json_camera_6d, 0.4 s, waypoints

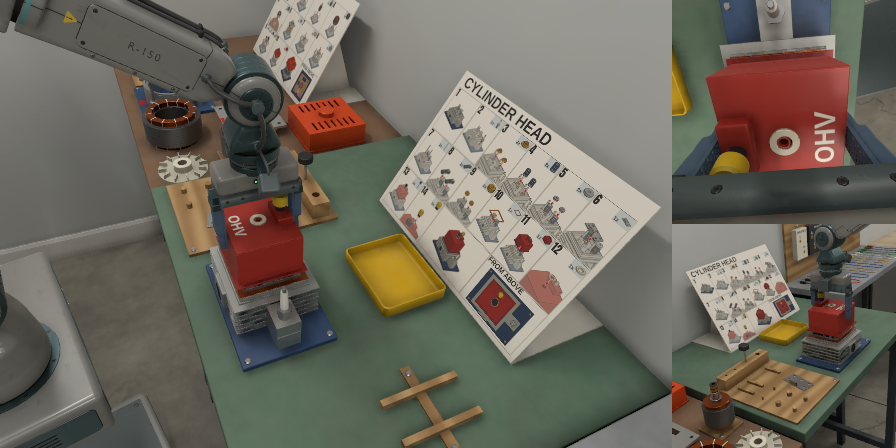R -114 9 754, -5 75 66, -91 24 -34, 98. Base. Camera 1454, 5 -75 -66
{"arm": {"position": [-0.114, 0.009, 0.754], "rotation": [0.416, 0.613, -0.672, -0.908, 0.241, -0.342], "gripper": 0.098}, "base": [0.000, 0.000, 0.000]}

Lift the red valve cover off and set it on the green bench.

{"arm": {"position": [-0.100, -0.020, 0.698], "rotation": [0.417, 0.612, -0.672, -0.908, 0.244, -0.341], "gripper": 0.084}, "base": [0.000, 0.000, 0.000]}
